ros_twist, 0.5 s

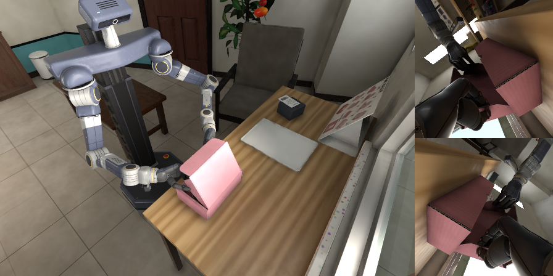R 646 -118 907, 98 14 -10, -14 99 0, 0, tips 15 32 123, 20 44 123, 3 44 123, -12 47 122, -27 49 109. L 630 84 910, 100 1 -9, -1 100 1, 0, tips 14 -32 123, 20 -44 123, 5 -43 122, -11 -44 120, -27 -49 109. Base. Camera 1030 -390 1621, -51 50 -70, 71 70 -2

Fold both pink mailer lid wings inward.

right_twist: {linear: {x: -0.023, y: -0.005, z: 0.000}, angular: {x: 0.00, y: 0.00, z: 0.00}}
right_gripper: {position: 0.011}
right_thumb: {thumb_x: -0.003, thumb_y: -0.053, thumb_z: 0.011}
right_index: {index_x: 0.003, index_y: 0.049, index_z: 0.014}
right_middle: {middle_x: -0.002, middle_y: 0.030, middle_z: 0.005}
right_ring: {ring_x: 0.000, ring_y: 0.023, ring_z: 0.001}
right_little: {little_x: -0.001, little_y: 0.023, little_z: 0.000}
left_twist: {linear: {x: 0.000, y: 0.000, z: 0.000}, angular: {x: 0.00, y: 0.00, z: 0.00}}
left_gripper: {position: 0.000}
left_thumb: {thumb_x: 0.000, thumb_y: 0.000, thumb_z: 0.000}
left_index: {index_x: 0.000, index_y: 0.000, index_z: 0.000}
left_middle: {middle_x: 0.000, middle_y: 0.000, middle_z: 0.000}
left_ring: {ring_x: 0.000, ring_y: 0.000, ring_z: 0.000}
left_little: {little_x: 0.000, little_y: 0.000, little_z: 0.000}
cmd_vel: {linear: {x: 0.000, y: 0.000}, angular: {z: 0.000}}
